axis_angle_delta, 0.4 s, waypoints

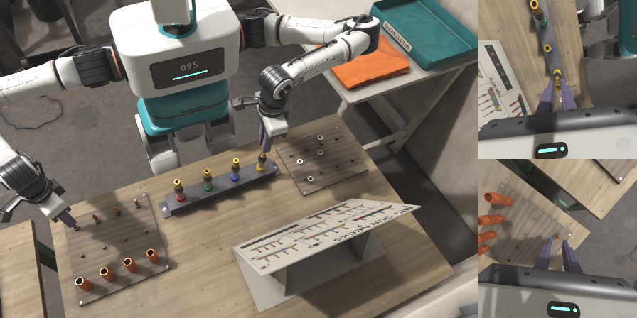R 340 -438 79, 0 0 -100, -87 -49 0, 26. L 358 148 168, 0 0 -100, -100 9 0, 17. Base. Camera 831 -149 991, -47 22 -85, 37 93 3

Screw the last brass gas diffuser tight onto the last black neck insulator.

left position: 0.1 0.0 -2.2; gripper: 0.0
base: 0.0 0.0 0.0
